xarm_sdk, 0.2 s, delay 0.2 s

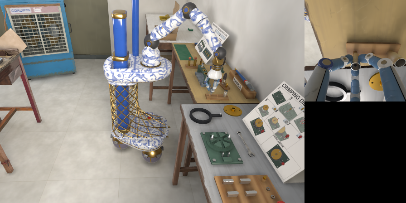R 456 -305 867, 0 -1 -100, 85 -53 0, 15, tips 0 -14 146, 14 8 146, -14 8 146. Base. Camera -8 -1471 1572, 5 82 -57, 100 -4 4
arm.set_servo_cartesian([456.1, -304.8, 866.9, 179.7, 0.4, 58.3])
arm.set_gripper_position(89)
arm.move_thumb(0.0, -14.3, 146.1)
arm.move_index(13.9, 7.8, 145.6)
arm.move_middle(-14.0, 8.0, 145.7)
base.move(0.0, 0.0, 0.0)

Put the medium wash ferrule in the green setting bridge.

arm.set_servo_cartesian([455.9, -270.2, 916.6, 177.5, 2.8, 64.8])
arm.set_gripper_position(0)
arm.move_thumb(0.0, -4.3, 141.1)
arm.move_index(2.4, 0.8, 139.1)
arm.move_middle(-1.5, 1.0, 139.2)
base.move(0.1, 0.2, 0.0)
